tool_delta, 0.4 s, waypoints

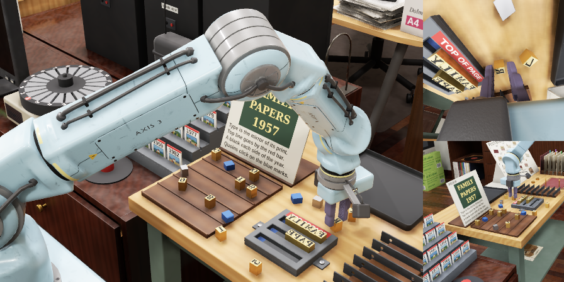R 224 748 928, 1 100 0, 86 0 52, 22. Base. Camera 769, 0 53 85, 100 1 0

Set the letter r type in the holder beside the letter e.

R500501504500500500500 B500500500
